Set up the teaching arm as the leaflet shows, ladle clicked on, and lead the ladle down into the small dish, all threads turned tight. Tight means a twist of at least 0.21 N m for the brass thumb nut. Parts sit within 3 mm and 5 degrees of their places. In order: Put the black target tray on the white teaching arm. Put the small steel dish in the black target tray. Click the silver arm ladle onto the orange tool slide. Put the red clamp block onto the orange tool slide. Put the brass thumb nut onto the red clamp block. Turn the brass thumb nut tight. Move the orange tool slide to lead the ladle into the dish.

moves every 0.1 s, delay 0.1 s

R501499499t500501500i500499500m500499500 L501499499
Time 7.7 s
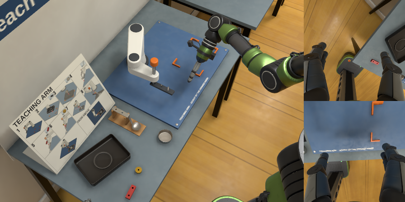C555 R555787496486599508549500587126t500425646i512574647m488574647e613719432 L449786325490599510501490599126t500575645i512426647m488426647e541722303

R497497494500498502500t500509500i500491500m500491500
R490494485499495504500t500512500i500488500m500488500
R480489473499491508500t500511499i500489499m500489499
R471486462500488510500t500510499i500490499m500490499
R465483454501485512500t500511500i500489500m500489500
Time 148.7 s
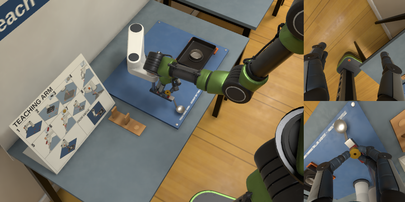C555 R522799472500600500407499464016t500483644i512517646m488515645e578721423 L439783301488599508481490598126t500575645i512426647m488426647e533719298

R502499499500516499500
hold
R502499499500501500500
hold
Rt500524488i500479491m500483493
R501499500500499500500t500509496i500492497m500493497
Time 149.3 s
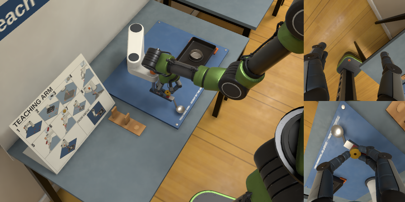C555 R522799472500600500401500484016t500483644i512517646m488516645e575719425 L439783301488599508481490598126t500575645i512426647m488426647e533719298

R501499500500496500500t500499500i500501500m500501500
R501499500500486500500t500498500i500502500m500501500
R501499500500474500500t500497500i500502500m500502500
R501499500500461500500i500502500m500502500
R501499500500451501500
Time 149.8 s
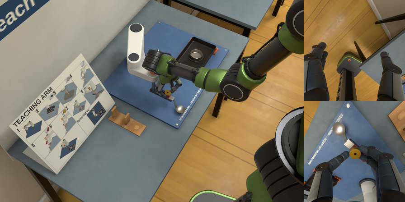C555 R522799472500600499406500465023t500479644i512520646m488519646e577720424 L439783301488599508481490598126t500575645i512426647m488426647e533719298

R501499500501446501500
R501499500501444501500
R501499500501443501500
R501500500501443501500
R501500500501443501500
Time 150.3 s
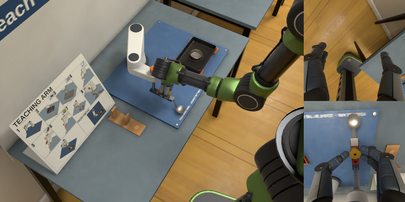C555 R522799472500600499461499408025t500479644i512521646m488520646e588723417 L439783301488599508481490598126t500575645i512426647m488426647e533719298

R500499501501443501500
R500499501501444501500i500501500m500501500
R500499501501446502500
R501499500501461502500
R501499501501479502500
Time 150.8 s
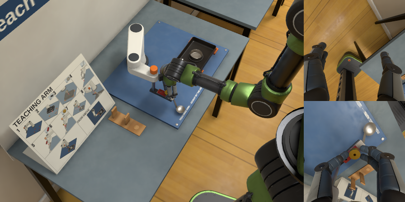C555 R521799472501600499542499409026t500478644i512522647m488521646e599724411 L439783301488599508481490598126t500575645i512426647m488426647e533719298

R501499501500493501500
R501500500
Rt500499500m500501500
Rt500501501i500497500m500498500
R500500499t500502501i500495500m500496500
R499499499t500503501i500495500m500496501
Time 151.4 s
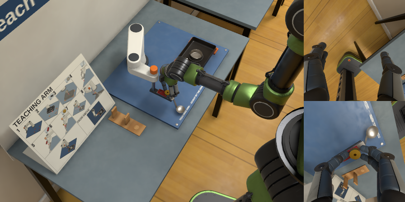C555 R521799472500600499552499415026t500478645i512522647m488521646e601724410 L438783301488599508481490598126t500575645i512426647m488426647e533719298

R499499499t500504500i500495500m500501500
Rt500505499i500497499m500497499
Rt500517493i500487495m500487495
Rt500521490i500483493m500484494
hold
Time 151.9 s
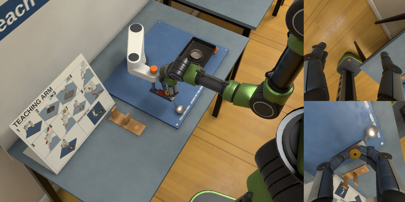C555 R521799472500600499552499415019t500482645i512517646m488518646e600724410 L439783301488599508481490598126t500575645i512426647m488426647e533719298

Rt500522489i500481492m500483493
Rt500525486i500478490m500479491
Rt500528484i500476489m500477490
Rt500530483i500475488m500476489
hold
R501498499501506500500t500529484
R501498499501513500500
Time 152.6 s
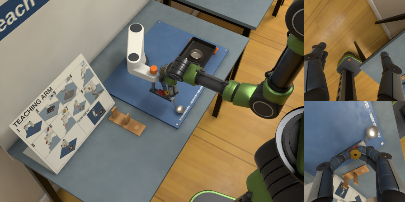C555 R521799472500600499552499415017t500483644i512516646m488517646e600724410 L439783301488599508481490598126t500575645i512426647m488426647e533719298

R501499499500523500500
R501499500500531500500
R501498500500536500500
R501498500501538500500
R501498500501539500500
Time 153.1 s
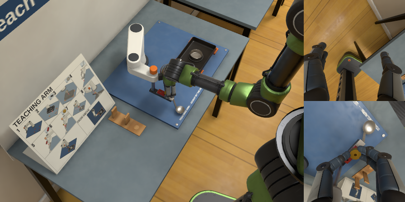C555 R521799472500600499521499402016t500483644i512516646m488517646e597724412 L439783301488599508481490598126t500575645i512426647m488426647e533719298

R501498500501539500500
R501498501500539500500
R501499501500538499500
R501498501500531499500
R501500500500500500500i500477489m500474489
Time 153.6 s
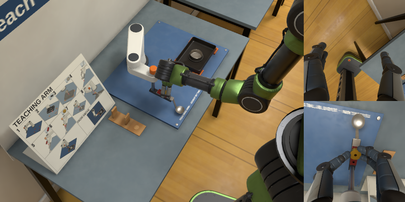C555 R521799472499600499465499406016t500484643i512515645m488518646e590723415 L439783301488599508481490598126t500575645i512426647m488426647e533719298

hold
hold
hold
hold
Rt500527486i500478490m500475489
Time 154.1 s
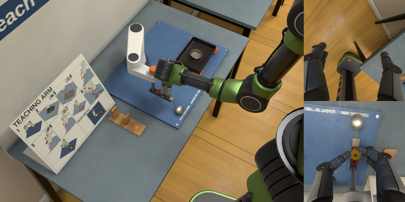C555 R521799472499600499464499407016t500484643i512515645m488518646e590723415 L439783301488599508481490598126t500575645i512426647m488426647e533719298

R501499500500499500500t500513495i500489496m500487496
R500499500501496500500t500499500i500500501m500500501
R499499500501485500500t500499500i500501500m500502500
R499499500501474500500t500498500i500502500m500503500
R499499500500467500500t500497499i500503499m500503499
R499499500501465500500t500495501i500507500m500505500
